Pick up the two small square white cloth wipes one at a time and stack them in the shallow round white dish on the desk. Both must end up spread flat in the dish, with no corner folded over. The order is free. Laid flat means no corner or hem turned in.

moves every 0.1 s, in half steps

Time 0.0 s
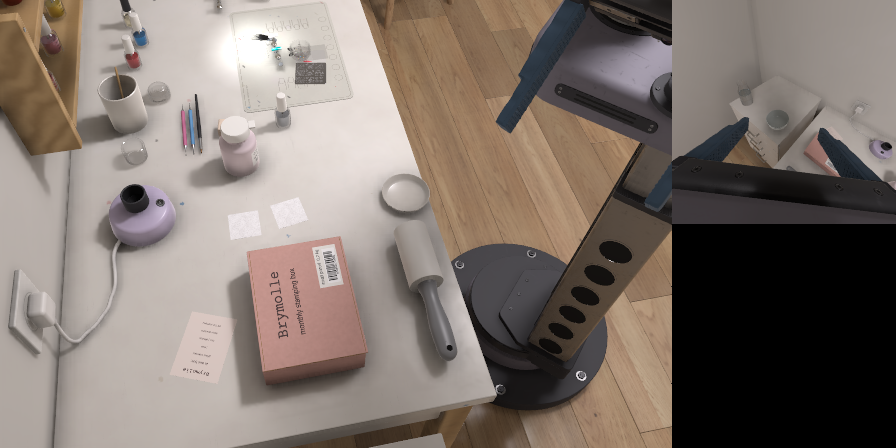C556 R551602334449560439428508568128e611545449

R500500500500500500492
R493506505502502499500
R482516514504504499492
R465532525506508498500
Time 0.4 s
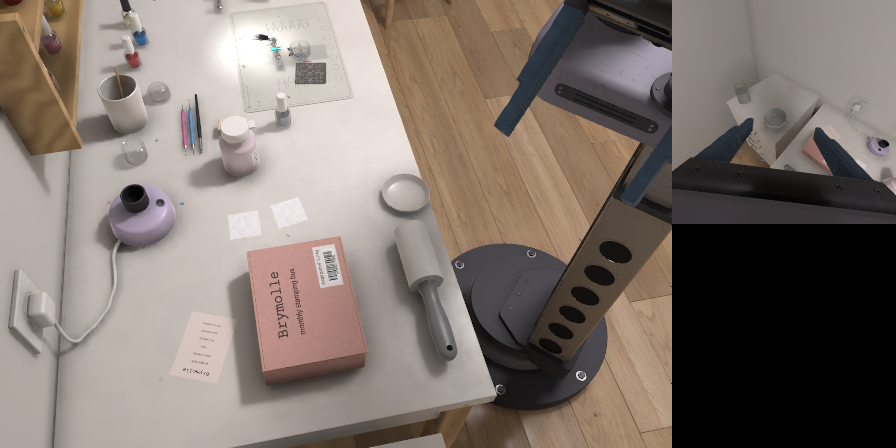C556 R548604336448561441429507570112e611545448

R449548535507512497492
R438558544509514496500
R433562548509516496492
R432564550511518496500
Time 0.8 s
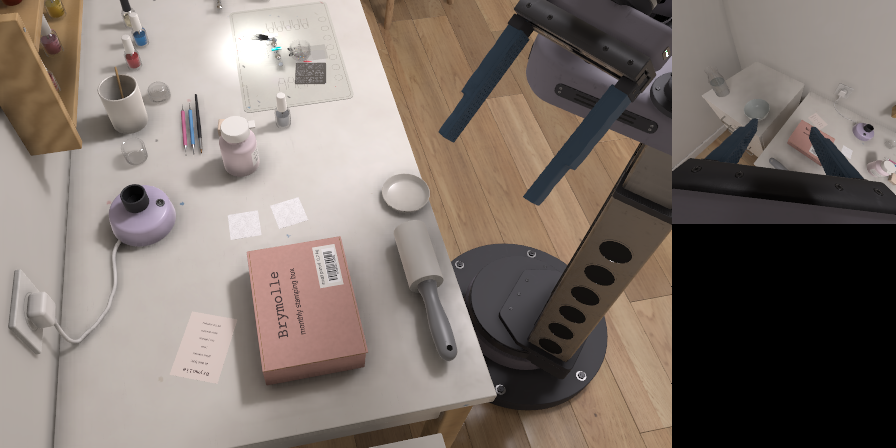C556 R535617345444567451437505578096e610545444

R432566550511518496491
R432566550511518496500
R434566550510516494492
R433566548508516493500
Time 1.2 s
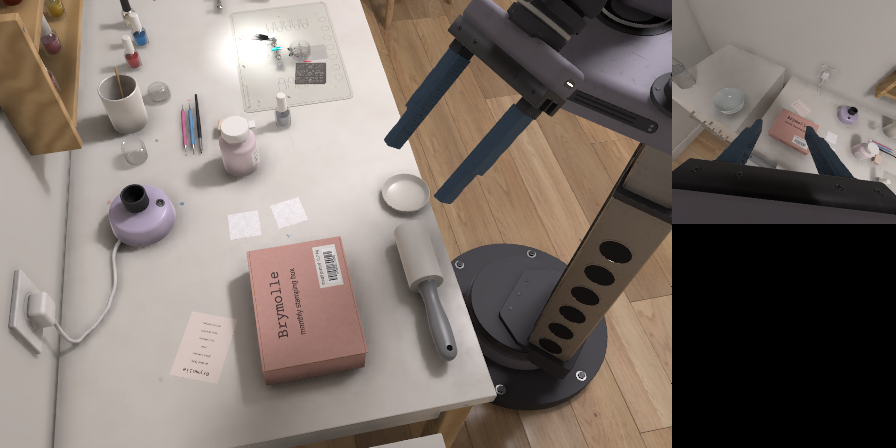C556 R520632356442573463447501585079e604545437

R435566547508516493492
R437566546508516493500
R435568549508516493492
R437568546506516493500
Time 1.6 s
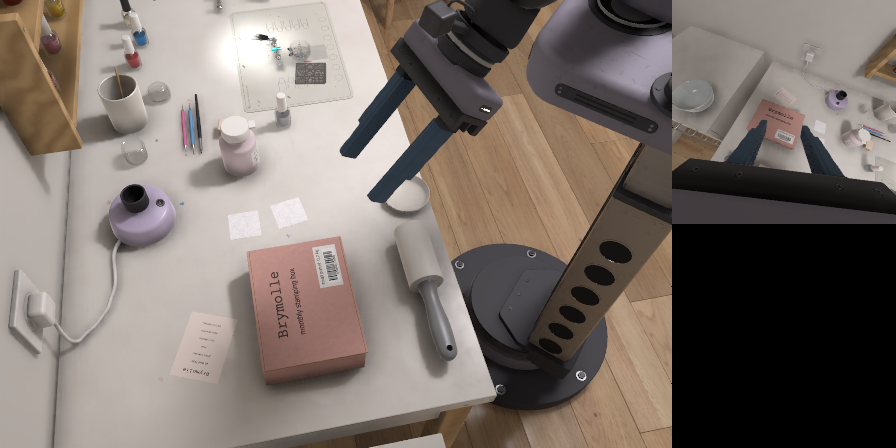C556 R506647366443578474458499591063e594548429

R437570546506514493492
R438570544504514494500
R438570544504514494492
R440570543504512494500
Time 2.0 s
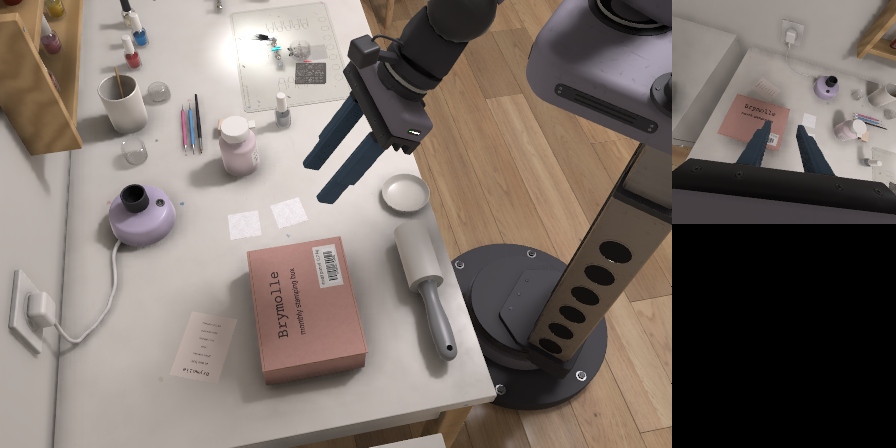C556 R493662376445582483467498594047e581554423

R441572542502512495492
R443574540500512496500
R444574539500510496491
R446574536500508496500
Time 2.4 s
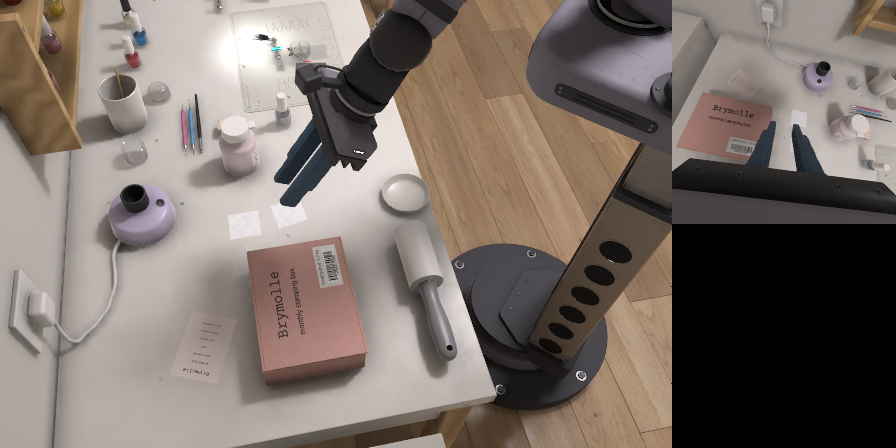C556 R480679385448584488475498597030e567564420

R447576536499508496500
R452572532499508498500
R459564527499508498500
R469550519
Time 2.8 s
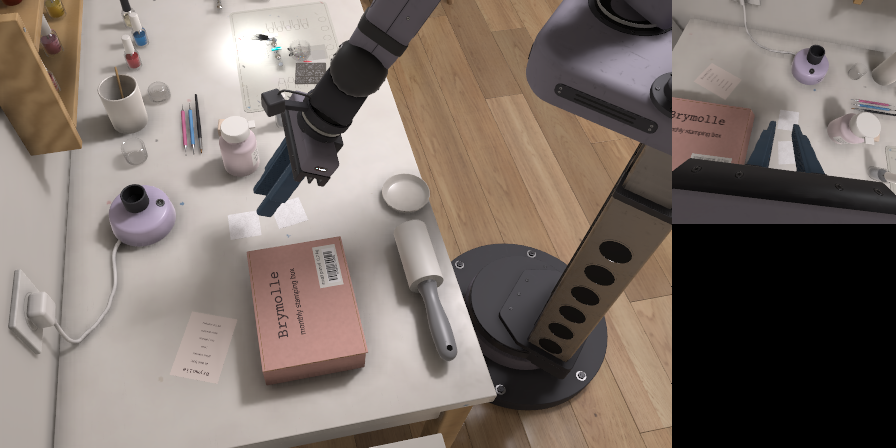C556 R471695391450586490480500598030e555576420

R479536512500502500500
R488520507500502500500
hold
hold
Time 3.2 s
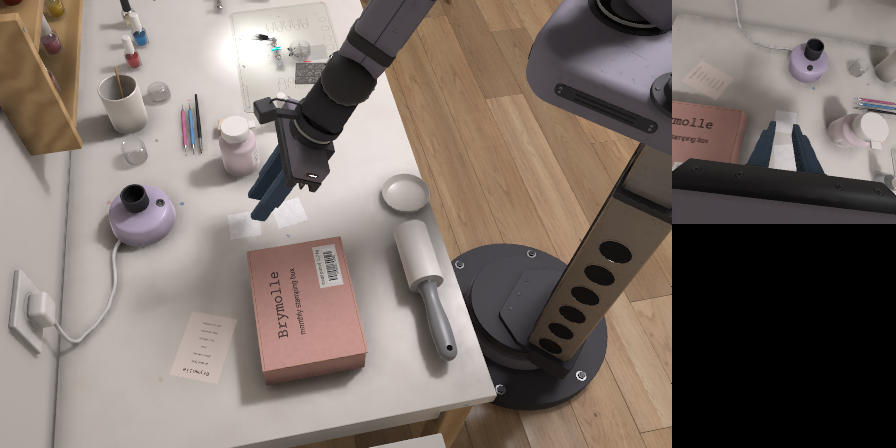C556 R469698393450586490481500598030e552581420

hold
R500500500
hold
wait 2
R494502500
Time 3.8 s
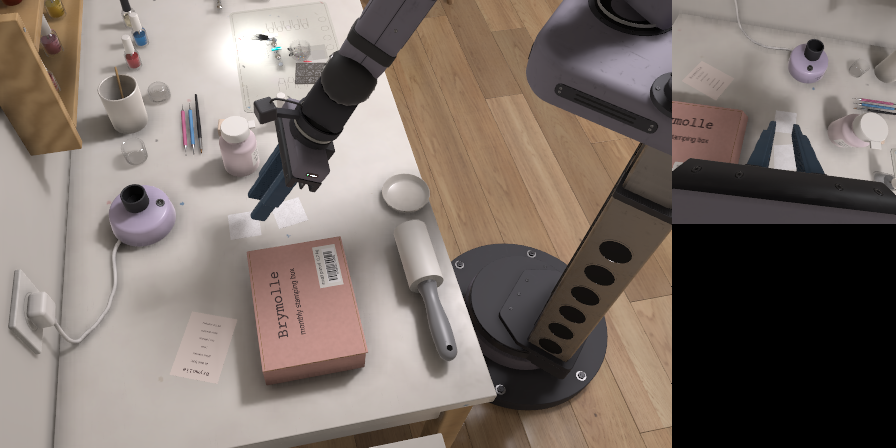C556 R469698393449586490481500598030e552581420

R484506498
R473516498
R464526497500498500500
R464532497
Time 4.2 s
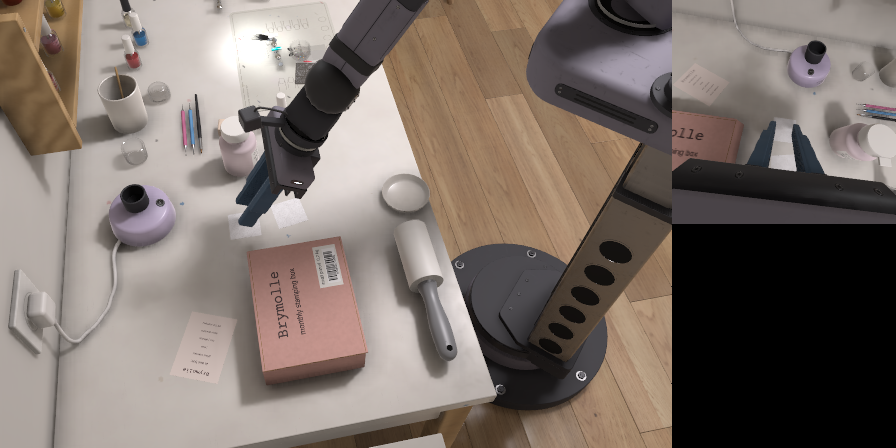C556 R464702392450586490481500598030e549586420

R476536499
R487532501
R494522500
R497514499
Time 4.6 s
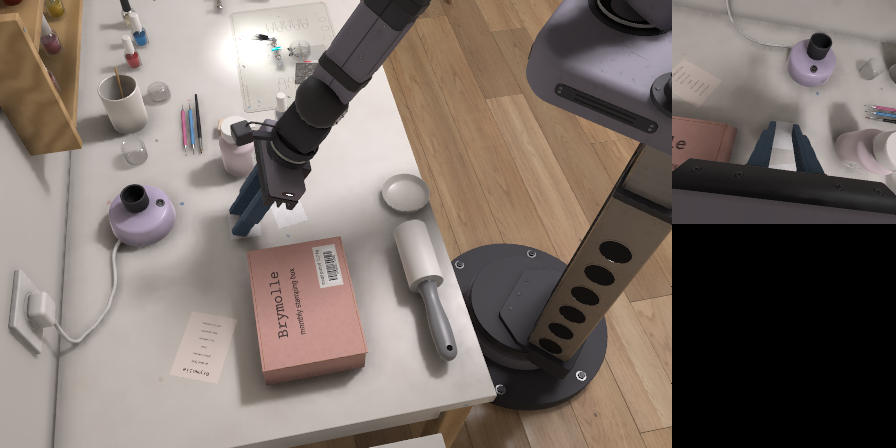C556 R460709392450586490480500598030e546593419

R500510500
R500508500
hold
hold
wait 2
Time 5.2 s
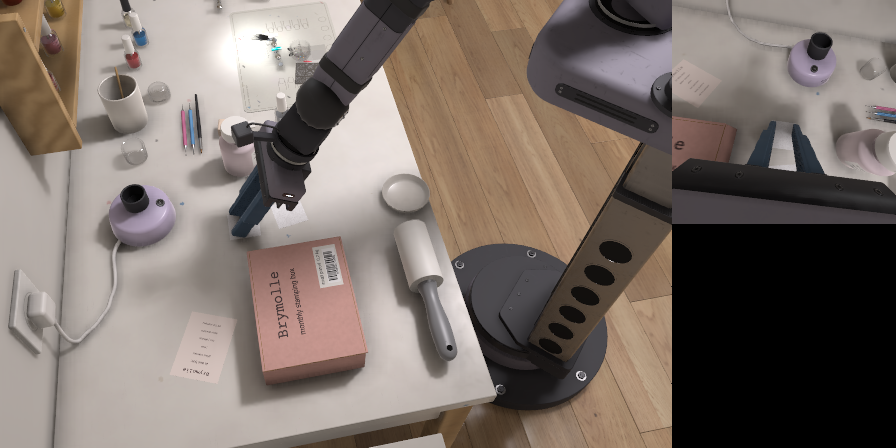C556 R460709392449585490480500598030e545594419

R502508499499500498494
hold
hold
hold
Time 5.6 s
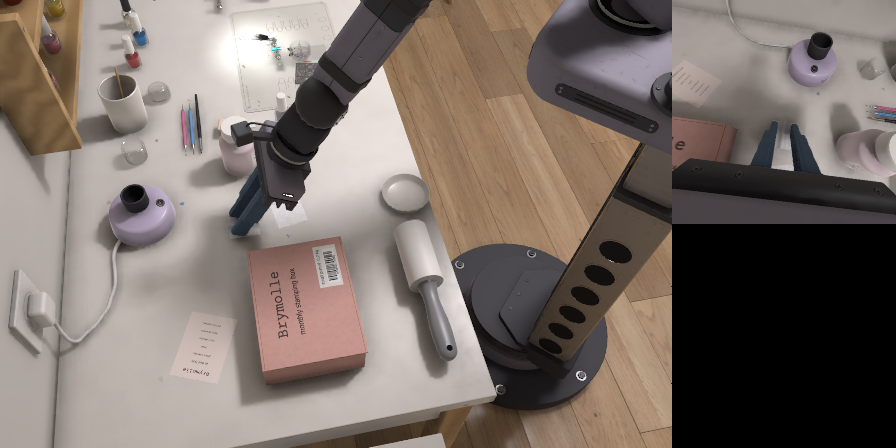C556 R460709392449586489480500598024e545594419

R503508501502500499497
hold
R503508501499500498495
R503508501499500498500
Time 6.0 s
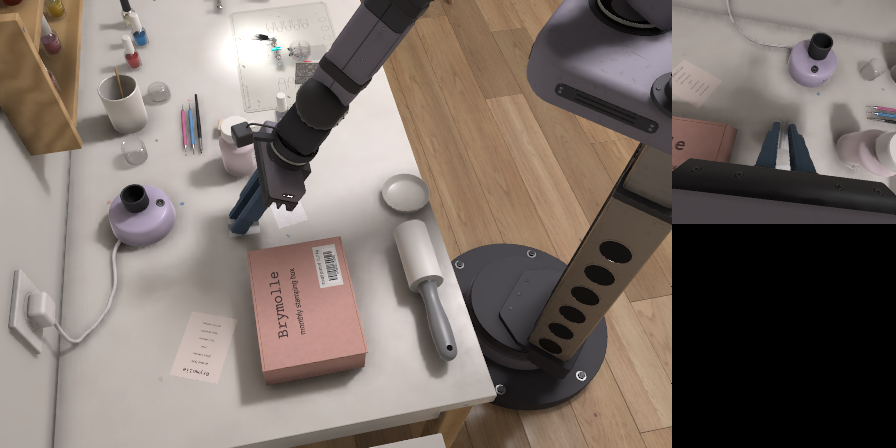C556 R460709392449585489480500598016e545594419

R503508501502500499497
R503508501
hold
hold
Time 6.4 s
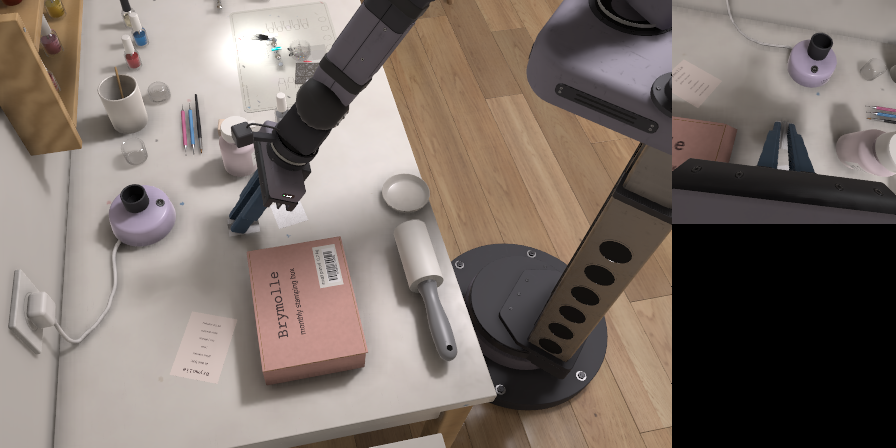C556 R460709392449585490480500598014e545594419

R500500500
R503498501
hold
hold
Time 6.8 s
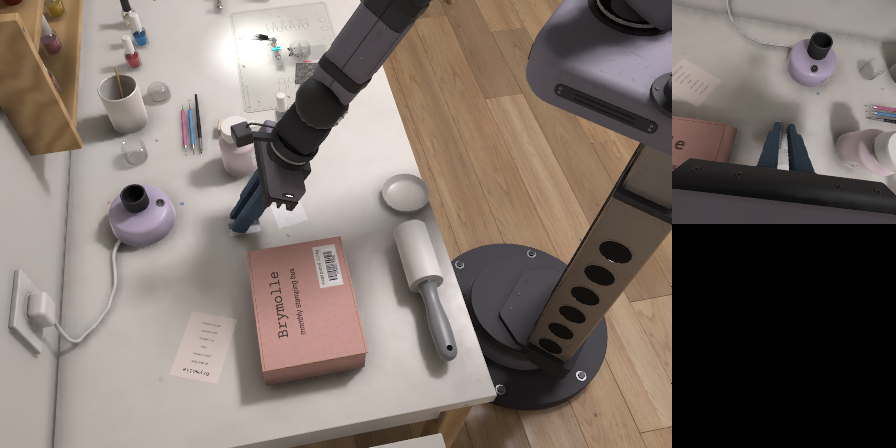C556 R460709392449586490480500598013e546593419

hold
hold
R500500500500500500495
hold
hold
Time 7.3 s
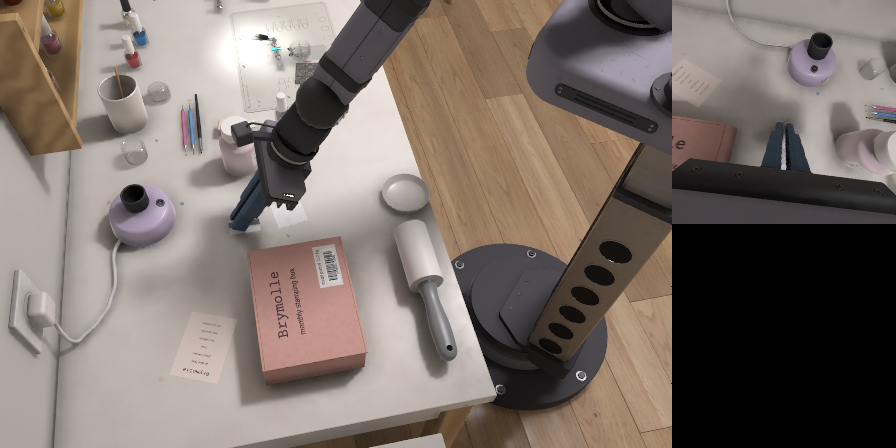C556 R460708392449586490480500598007e546593419

hold
R500500500500500500495
hold
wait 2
R500494500
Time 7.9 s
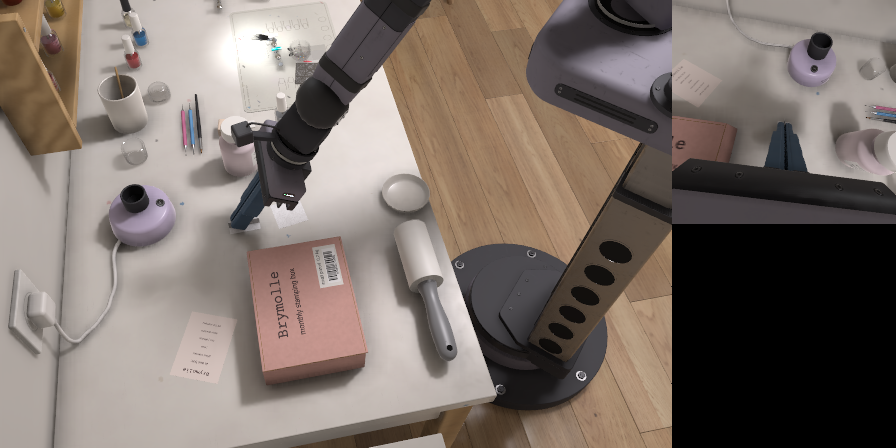C556 R460708392449586490480500598002e546593419

R503482501498504501500
R515466505497512499500
R535454508494524496500
R559456513495532493500
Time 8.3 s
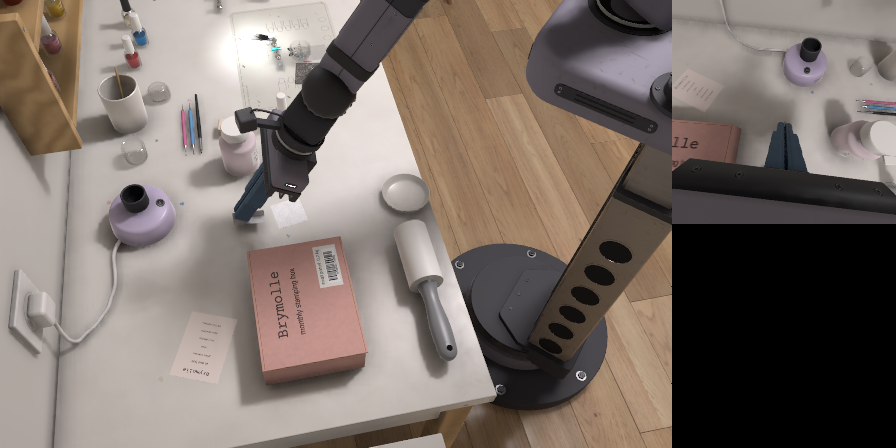C556 R464702393449586492490503599002e549586419

R583470519498534490500
R599480522500536489500
R604488524501534491500
R606494523502532495500
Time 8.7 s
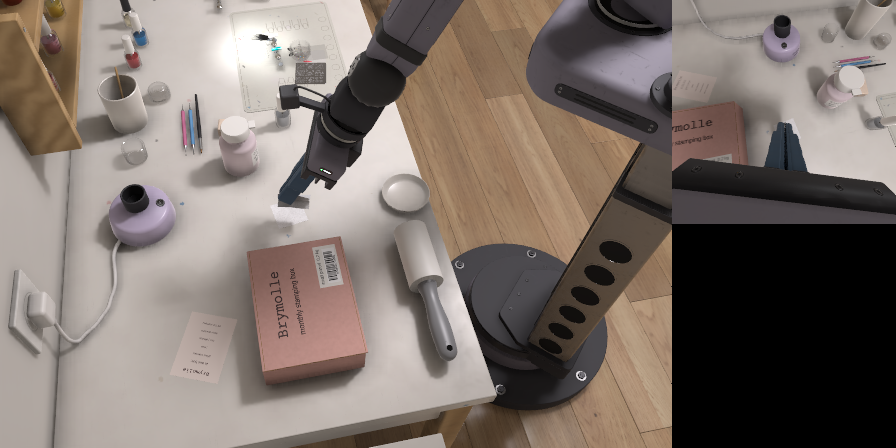C556 R483696397454589503515504599002e558574417

R606498523505530496500
R606500523506528498500
R604502524505526502500
R602504525506522504500
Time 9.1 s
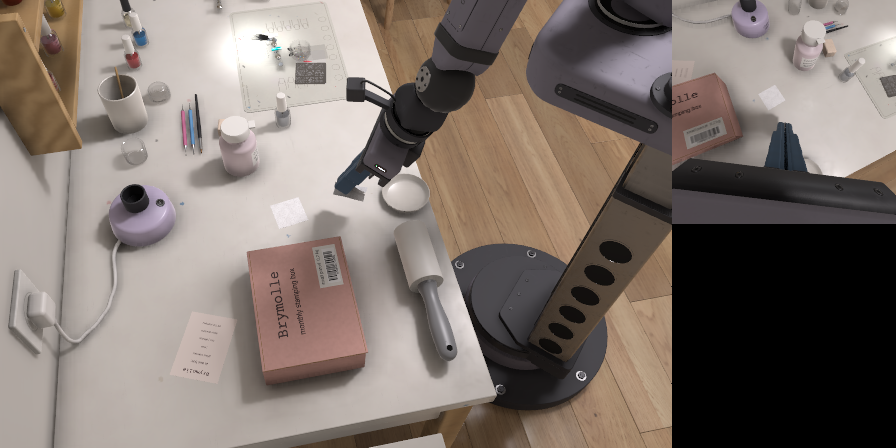C556 R506696401456589515535502594002e567567414

R601506523507518506500
R592508520505514507500
R577510517505510507500
R561512513502506506500
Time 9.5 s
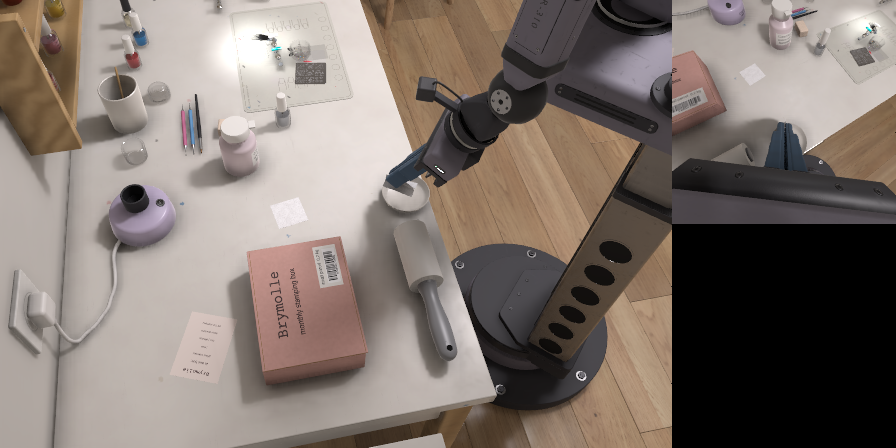C556 R525697406454586522544500590002e576565408

R542510509501504504500
R522506506
R510504503
hold
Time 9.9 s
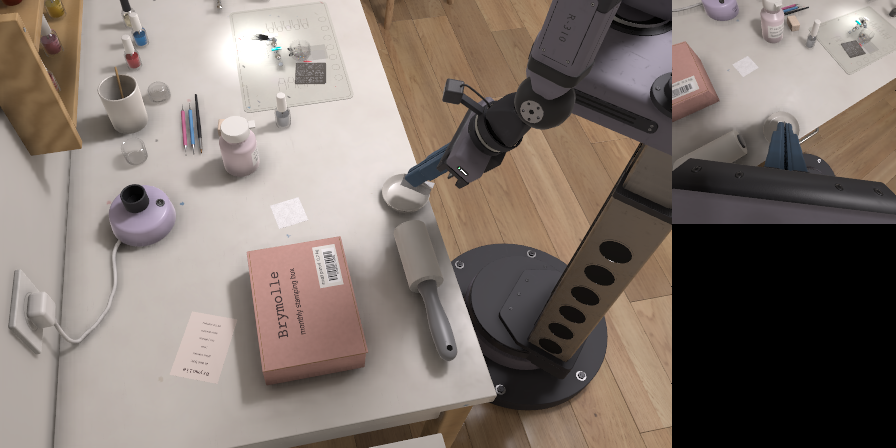C556 R531699407453585524545500589002e578565406

R500500500
hold
hold
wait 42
R498502501
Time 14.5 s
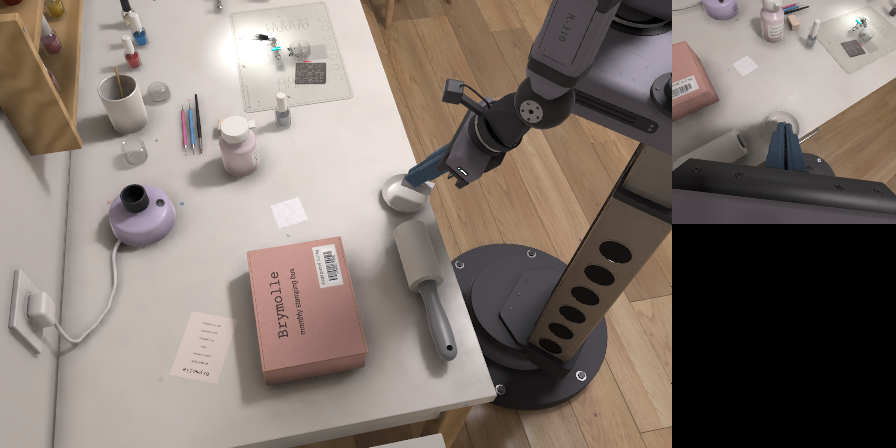C556 R531699407453585524545500589002e578565406

R492508507
R487518511
R485530512
R488534509
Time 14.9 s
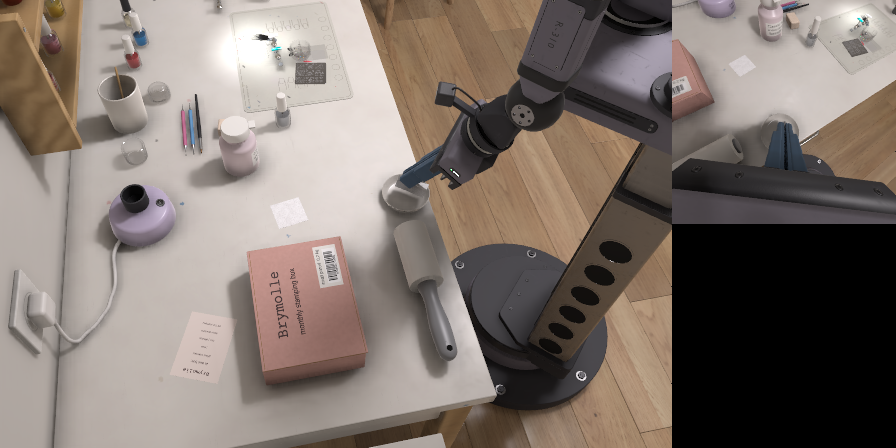C556 R529703409453585524545500589002e574568405

R495530504
R498520501
R500510500
R500504500
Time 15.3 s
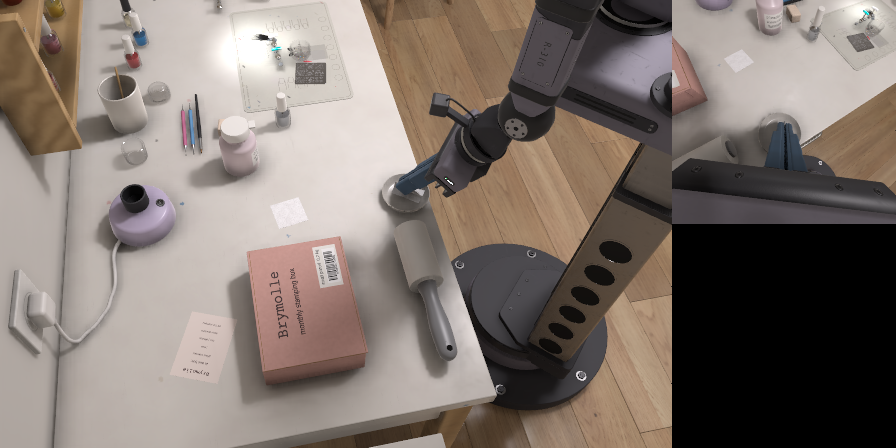C556 R528707409453585524545500589002e571572403

hold
R500502500
R500502500
hold
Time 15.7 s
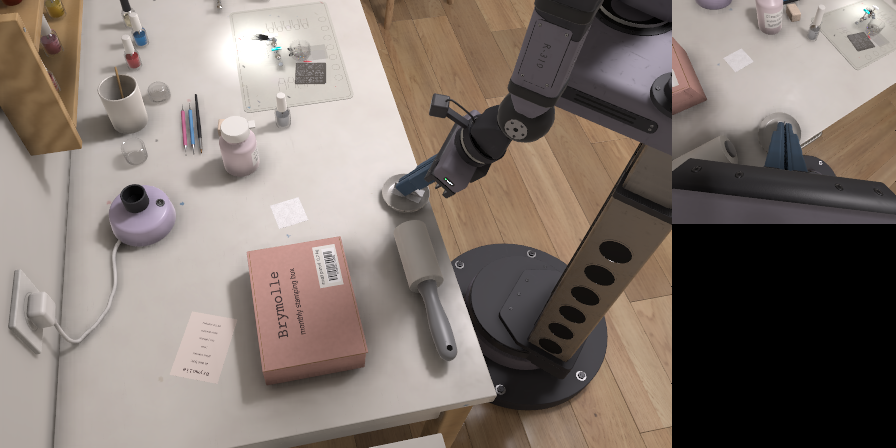C556 R528708409453585524545500589002e571572403

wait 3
R500502500
hold
R500504500
hold
hold
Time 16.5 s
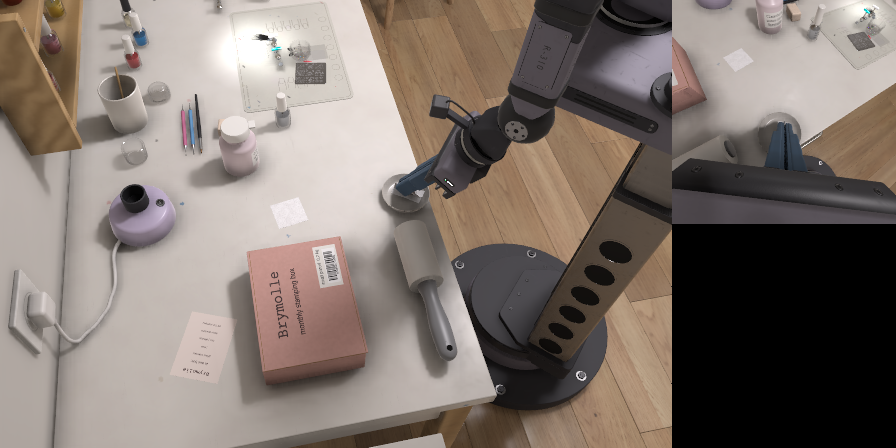C556 R528708409453585524545500589002e571573402

hold
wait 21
R500504500500500500510
R500502500500500500507
R499502498
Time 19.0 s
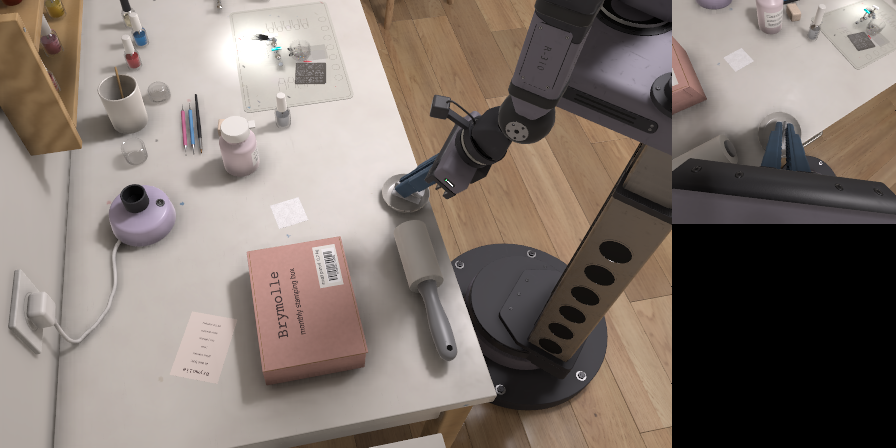C556 R528708409452585524545500589008e571573402

R497502499500500500504
R499502498500500500510
R499502496
R499502496499500498505
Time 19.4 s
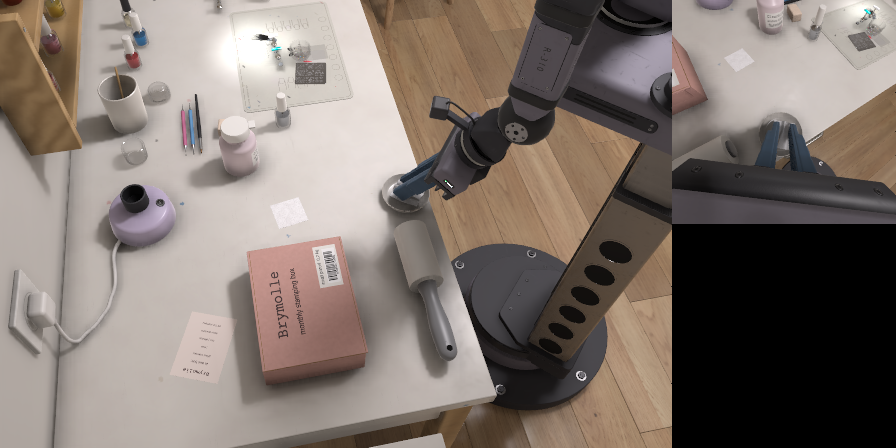C556 R528708409452585524545500589022e571573402

hold
R497502499500500500505
R497502497
R499502496
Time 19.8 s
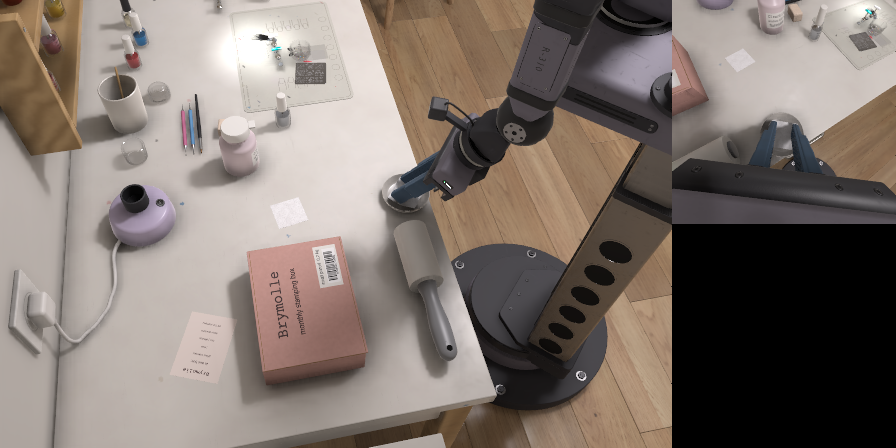C556 R528708408453585524545500589027e571573402

hold
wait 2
R500492500
R497482499
R490470497499502498500
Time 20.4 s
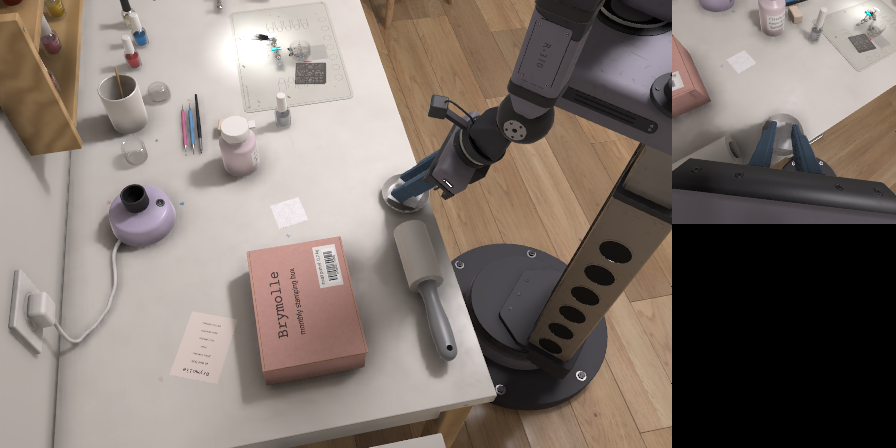C556 R527706408453585524545500589027e572571403

R484462498499504496500
R469462493493514492500
R454468488487524488503
R447480484486526486500
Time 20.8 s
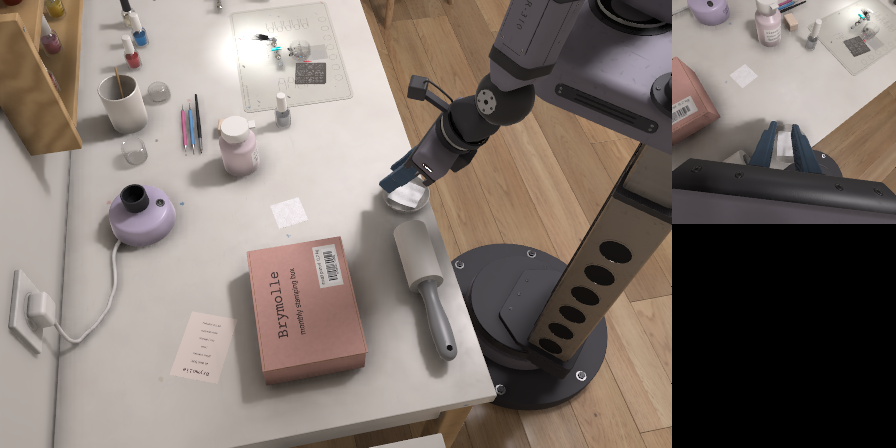C556 R521699407460588523554502584027e572566410

R441488482483526485500
R441496482483528485500
R440500483483528485500
R443504481483526485500
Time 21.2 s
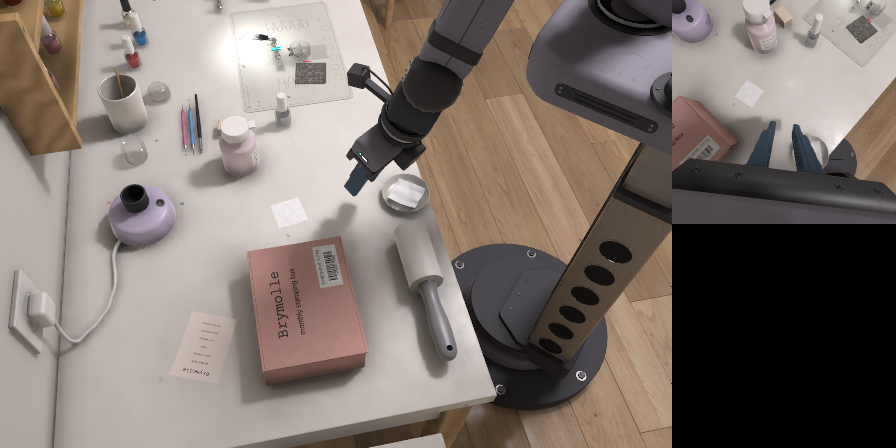C556 R508697403474595519571505571030e565569415

R443504480483526485500
R441506480483526485500
R441508480483526485500
R441510480484526487500
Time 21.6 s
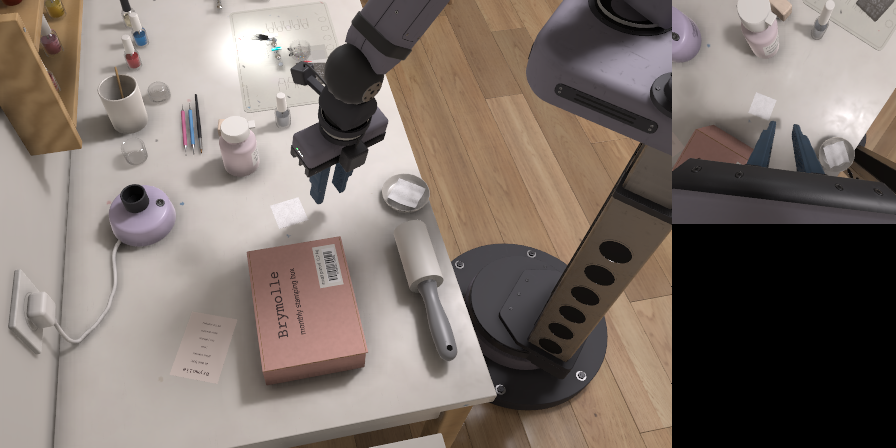C556 R495698399488599511584504555030e555578417

R443510480484526487500
R450512483485522489500
R461512487488518492500
R473508491491514495500
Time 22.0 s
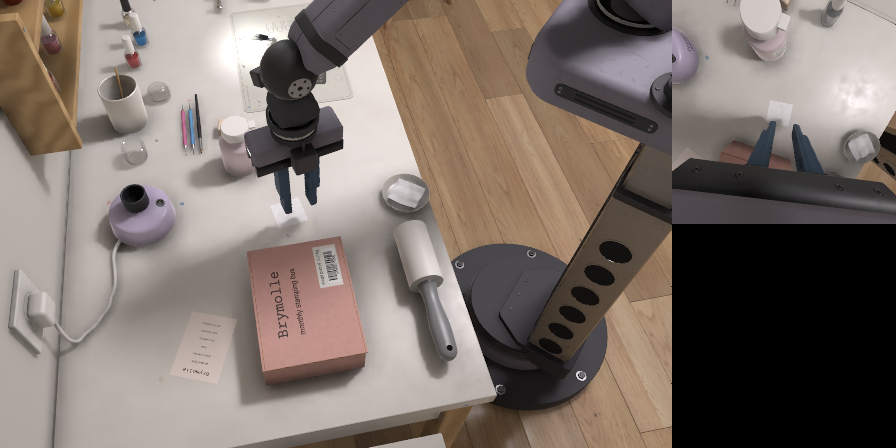C556 R484701396499600502592500540030e546591419

R480506493495508498500
R490504495497504499500
hold
hold
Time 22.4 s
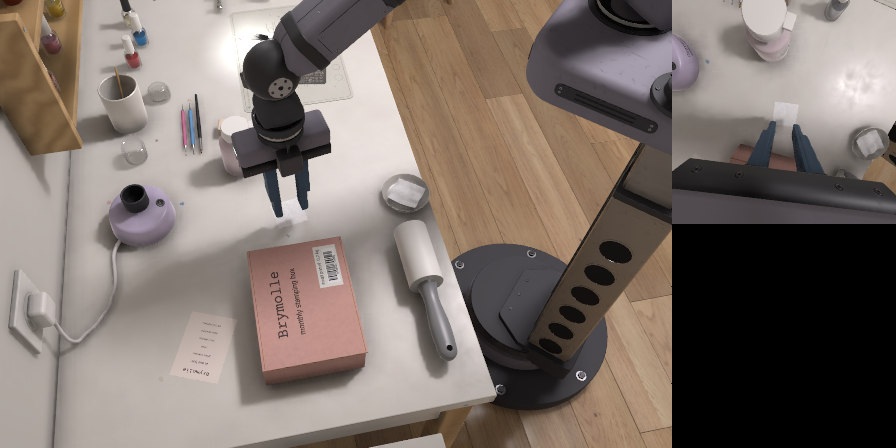C556 R482701395501600500593500536030e544595420

hold
hold
R498502505
R496508512
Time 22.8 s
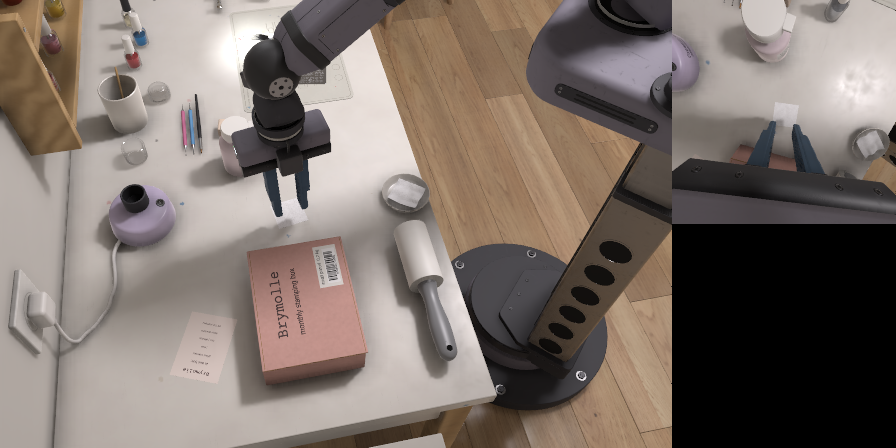C556 R482702395500600500593500536030e544595420

R494520517500498500500
R494532517
R495534515500498500500
R498528507
